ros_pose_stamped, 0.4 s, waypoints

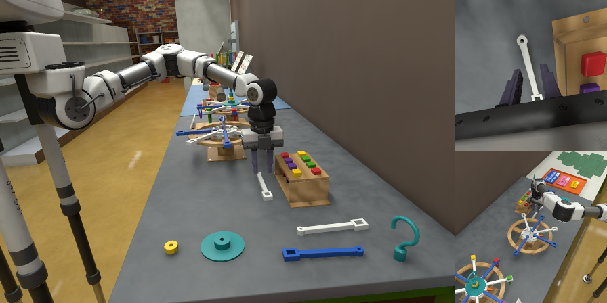R 736 -67 46, 0 1 -100, 99 -13 0, 30. Base. Camera 497 -791 402, 18 92 -36, 98 -21 -6
pose: {position: {x: 0.7362, y: -0.0665, z: 0.0464}, orientation: {x: -0.752, y: -0.659, z: -0.003, w: 0.002}}
gripper: {position: 0.0299}
base: {forward: 0.0000, left: 0.0000, turn_left: 0.000}

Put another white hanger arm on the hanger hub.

pose: {position: {x: 0.7331, y: -0.0616, z: 0.0174}, orientation: {x: -0.756, y: -0.655, z: -0.003, w: 0.002}}
